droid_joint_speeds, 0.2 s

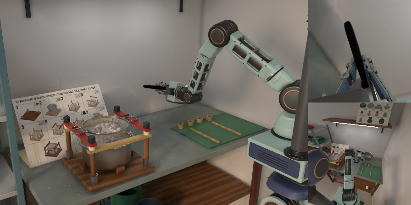R joints -20 51 -13 107 15 -60 -73, 770 67 1070, 99 -4 -10, 9 -23 97, 18. Torso joints 425. Base. Camera -587 1080 1551, 77 -56 -32, -58 -81 1

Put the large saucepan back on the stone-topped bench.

[0.18, 0.45, -0.16, -0.46, 0.03, 0.02, -0.07, 1.00, 0.000, 0.000, 0.000, 0.00]
